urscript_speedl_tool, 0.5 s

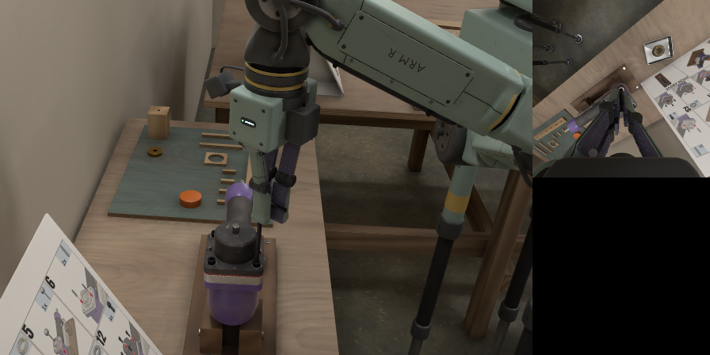R 26 406 602, 0 100 0, -59 0 -80, 4. Camera 666, 3 52 85, 100 -6 0

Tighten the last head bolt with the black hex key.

speedl(in_tool([-0.006, 0.012, 0.000, 0.00, 0.00, 2.14]), a=5)
rq_move(255)
